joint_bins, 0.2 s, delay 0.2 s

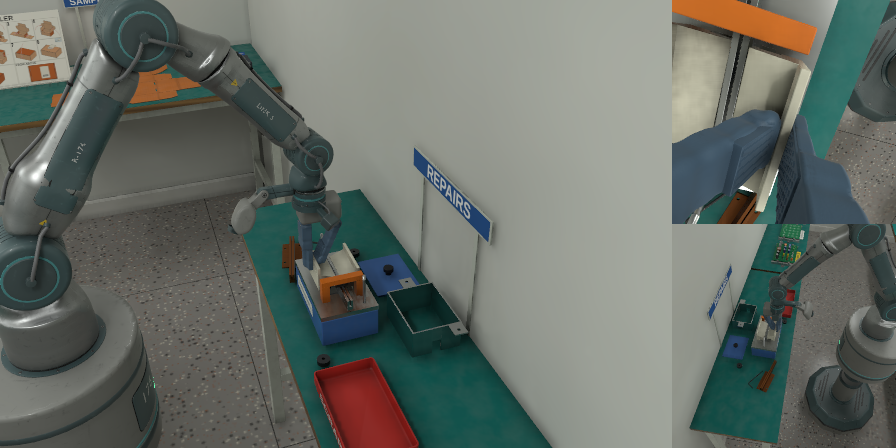R joints -21 30 110 0 41 -79, 500 180 136, -3 -1 -100, -98 -17 3, 5. Torso joints 195. Base. Camera 438 -901 898, 9 84 -53, 99 -13 -3

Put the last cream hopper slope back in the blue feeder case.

128 129 128 128 127 128 1 128 128 128 128
